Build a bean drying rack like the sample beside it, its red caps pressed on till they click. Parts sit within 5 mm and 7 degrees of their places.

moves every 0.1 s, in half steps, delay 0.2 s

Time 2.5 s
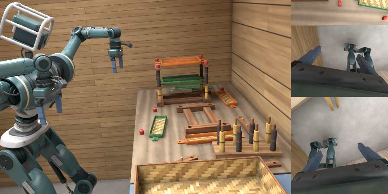C519 R403601516499600500477500403110e336549483 L452596683500600501477501403110e392545728

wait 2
R499500498502502499500
R500502496503504498500
R498504494505508497500
R498504494508510497500e487518494
R499506491510512496500
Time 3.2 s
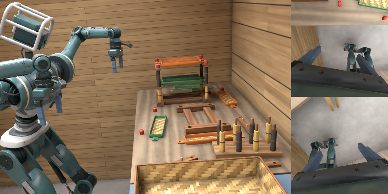C519 R403602516501600502475502403110e335552481 L452596683500600501477501403110e392545728

R500508493511514495500e482532490
R500512493514516496500e482536490
R502514496516516495500e485546488
R507516500517514494500e490556485
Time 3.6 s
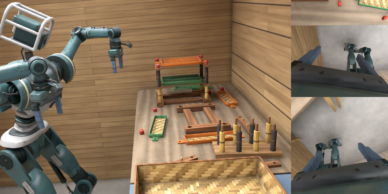C519 R403603514504599510466511407110e331559479 L452596683500600501477501403110e392545728

R510518505520514494500e496560486
R513518513521512496500e503564486
R517520520522510498500e512570485
R523520528523508499500e524568489
